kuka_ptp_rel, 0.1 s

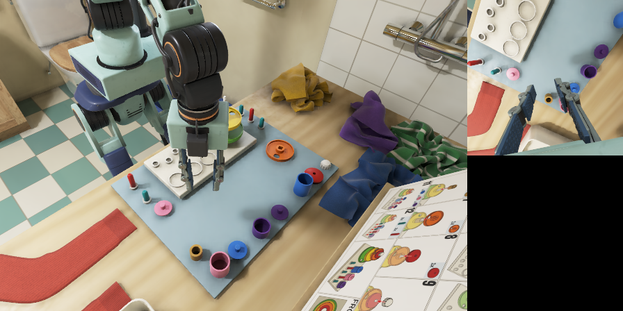R joints 21 34 10 89 -6 59 35, 553 -126 164, -1 1 -100, 71 71 0, 42. Torso joints 364. Base. Camera 839 -351 634, -46 50 -74, 70 71 4

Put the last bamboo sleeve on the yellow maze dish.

PTP_REL {A1 1.11, A2 3.43, A3 0.27, A4 -3.64, A5 -0.63, A6 0.36, A7 -3.91}
